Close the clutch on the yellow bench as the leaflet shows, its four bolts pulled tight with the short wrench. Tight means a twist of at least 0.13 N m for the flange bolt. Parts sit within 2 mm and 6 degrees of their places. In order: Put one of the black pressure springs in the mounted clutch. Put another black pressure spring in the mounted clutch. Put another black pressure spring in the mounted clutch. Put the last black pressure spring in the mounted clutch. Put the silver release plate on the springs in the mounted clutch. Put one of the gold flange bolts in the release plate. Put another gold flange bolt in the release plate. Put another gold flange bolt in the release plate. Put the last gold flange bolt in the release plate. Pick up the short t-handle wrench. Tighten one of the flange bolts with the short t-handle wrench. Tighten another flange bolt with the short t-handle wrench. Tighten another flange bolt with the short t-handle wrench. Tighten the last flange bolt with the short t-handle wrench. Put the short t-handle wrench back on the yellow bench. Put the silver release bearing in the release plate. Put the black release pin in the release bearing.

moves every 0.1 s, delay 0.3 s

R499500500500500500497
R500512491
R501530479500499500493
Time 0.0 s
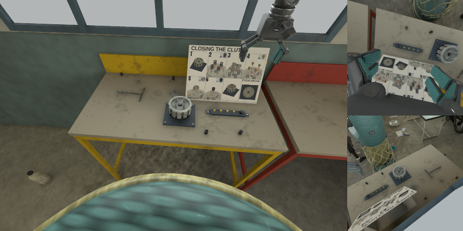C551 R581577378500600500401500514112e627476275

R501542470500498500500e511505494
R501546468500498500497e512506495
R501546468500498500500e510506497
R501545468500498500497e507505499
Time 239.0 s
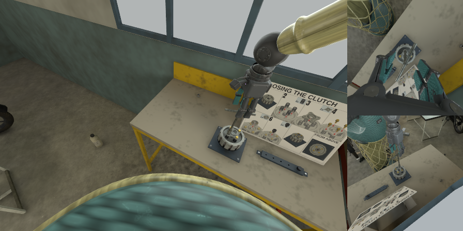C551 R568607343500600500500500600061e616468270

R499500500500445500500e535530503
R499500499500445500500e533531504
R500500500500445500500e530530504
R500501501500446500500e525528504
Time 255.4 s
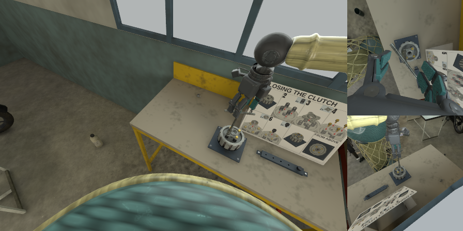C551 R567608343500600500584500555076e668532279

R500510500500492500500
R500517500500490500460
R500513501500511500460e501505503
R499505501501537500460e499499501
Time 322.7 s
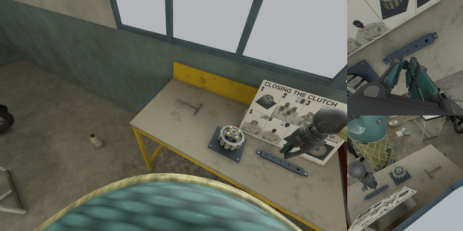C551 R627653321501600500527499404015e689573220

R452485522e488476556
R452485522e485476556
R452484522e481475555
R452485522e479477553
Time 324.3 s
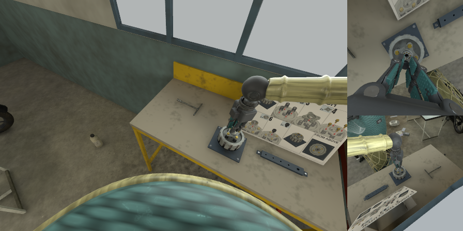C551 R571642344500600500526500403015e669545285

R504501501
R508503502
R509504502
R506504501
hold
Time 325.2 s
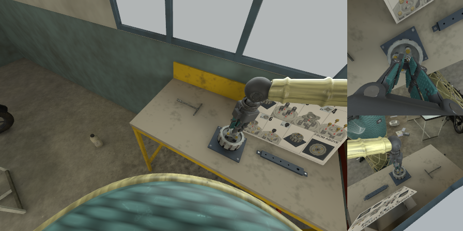C551 R574644345500600500526500403015e670546284

hold
R500500500
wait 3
R499500500500499500500
R499501500
R500502500
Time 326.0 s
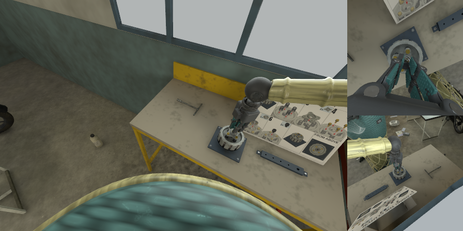C551 R575644345500600500526500403015e670546283

R500503500
R499504500
R499505500
R500505500
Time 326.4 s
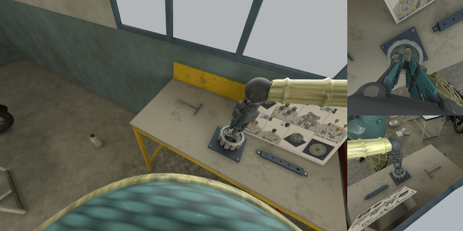C551 R575645345500600500527500404015e670546284

R500507500
R500500500
hold
hold
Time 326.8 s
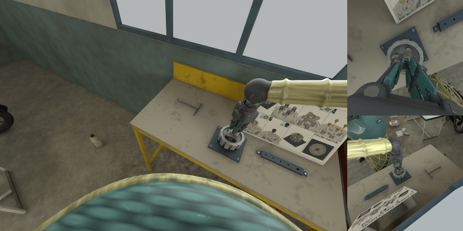C551 R575645345500600500527500404015e670546284

hold
hold
hold
hold
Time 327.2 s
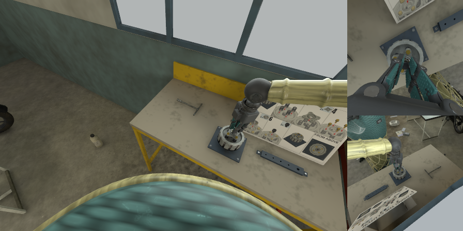C551 R575645345500600500527500404015e670546284

R499500499
R499501499
R499503500
R499504500
R499506500
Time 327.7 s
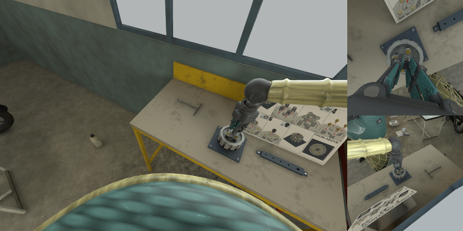C551 R575645345500600500527500404015e670546284

R499508500
R500500500
hold
hold
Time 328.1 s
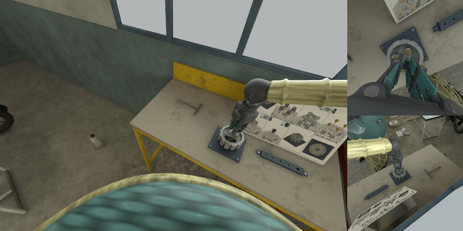C551 R575645345501600500527500404015e670546285

hold
R499500500
hold
R499500500
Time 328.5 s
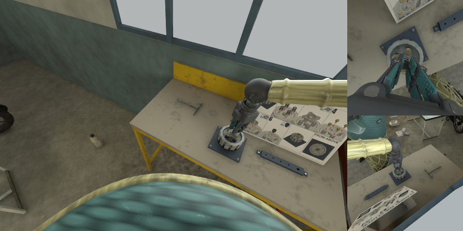C551 R575645345500600500527500404015e670546284

R499501500
R499502500
R500502500
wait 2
R500503500
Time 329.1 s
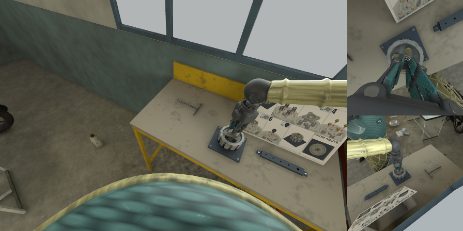C551 R574645345500600500527500404015e670546284

R500503499
R499503500
hold
R500502501
R501501500
R500501499
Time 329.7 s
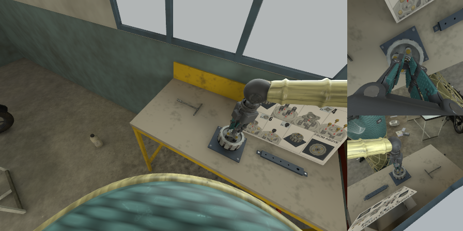C551 R574646345500600500527500404015e670546284

R500502499
R500503500
R500504500
R499504500500500501500
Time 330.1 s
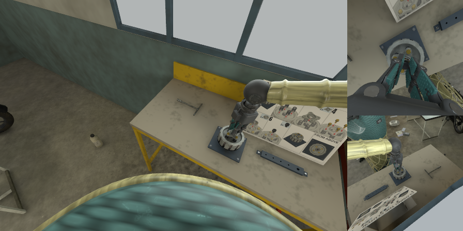C551 R574646345500600500527500404015e670546284

R499505500
R500505500
R500506500
R499506499
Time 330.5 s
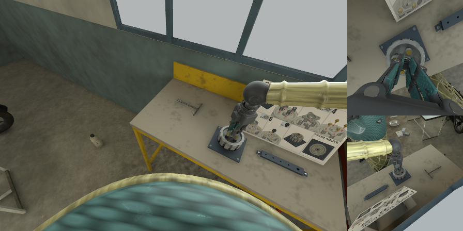C551 R574648345499600500527500404015e670547285

R499506499
R500506499
R500505499499500500500
hold
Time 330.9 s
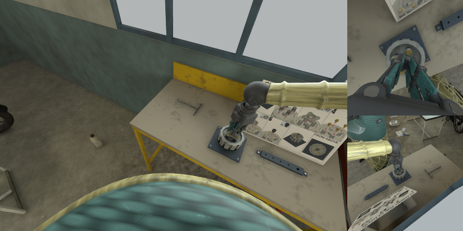C551 R574648345499600500527501404015e670547285

R500500500500500500500
hold
hold
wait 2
R499500500500500500513
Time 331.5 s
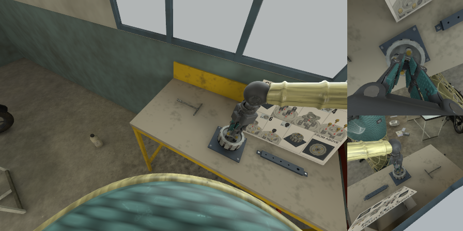C551 R575648345499600500527501404015e670547284

hold
hold
hold
R500500500500500500507
R500489500
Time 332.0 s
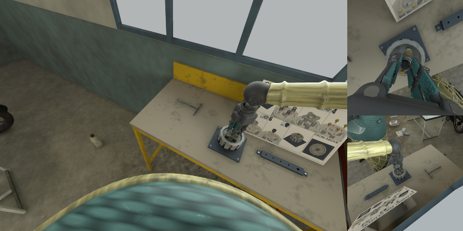C551 R574648345499600500527501404029e670547285

R500471500500500500507
R499459500e502485488
R499458499500500500507e502487488
R499460500e500486490
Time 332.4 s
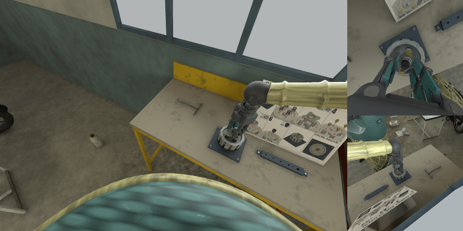C551 R575647345499600500527500404035e670546284

R499463501e500486491
R499472500e500490493
R499485500e500495497
R500494500
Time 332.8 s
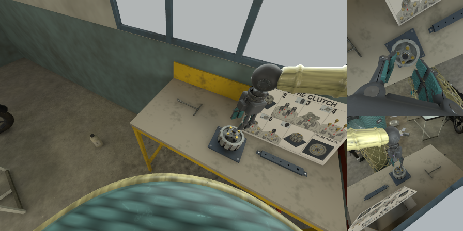C551 R575629345499600501527501404050e671539279

hold
hold
R499500500
hold
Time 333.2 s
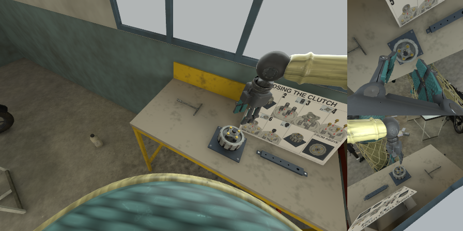C551 R575621345499600501527501404050e671537277

hold
hold
hold
hold
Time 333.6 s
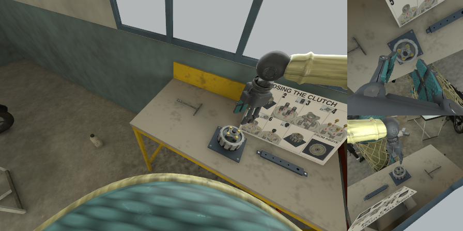C551 R575621345499600500527501404050e671537277

hold
hold
hold
hold
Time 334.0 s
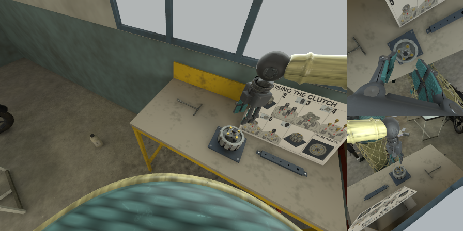C551 R575621345499600500527501404050e671537277

done
